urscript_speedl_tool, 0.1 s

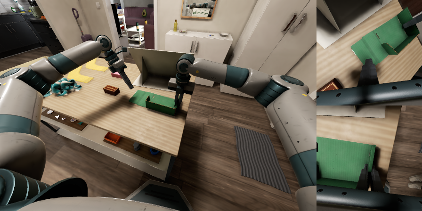R 118 466 452, -1 100 0, 93 1 -36, 8. L -173 403 553, 40 91 -13, 61 -37 -70, 0. Base. Camera 494, 0 72 69, 100 0 0

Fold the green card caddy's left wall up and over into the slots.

speedl(in_tool([0.001, 0.002, 0.000, 0.18, -0.06, 0.00]), a=5) # right
rq_move(247) # right
speedl(in_tool([-0.001, -0.112, 0.063, 0.09, -0.03, -0.69]), a=5) # left
rq_move(255) # left
set_base([0.000, 0.000, 0.00])
